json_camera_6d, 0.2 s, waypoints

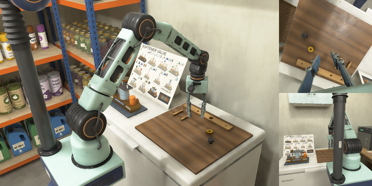R 268 94 1253, 6 88 46, -97 -6 24, 46. Base. Camera 784, -7 -88 -46
{"arm": {"position": [0.268, 0.094, 1.253], "rotation": [-0.237, 0.464, -0.853, -0.970, -0.058, 0.238], "gripper": 0.046}, "base": [0.000, 0.000, 0.000]}

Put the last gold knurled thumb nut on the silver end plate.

{"arm": {"position": [0.315, 0.125, 1.226], "rotation": [0.055, 0.458, -0.887, -0.997, 0.078, -0.022], "gripper": 0.046}, "base": [0.000, 0.000, 0.000]}
